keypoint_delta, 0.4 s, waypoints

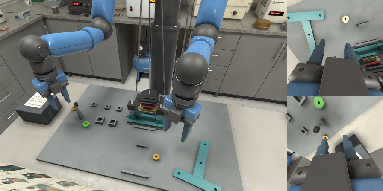R -321 455 450, 0 100 0, -68 0 -74, 40. L 99 444 308, -5 99 -11, -77 3 64, 52. Base. Camera 1445, 0 68 73, 100 1 0

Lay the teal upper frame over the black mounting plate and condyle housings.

R500500500 L569564412502500509521504540 B500500500
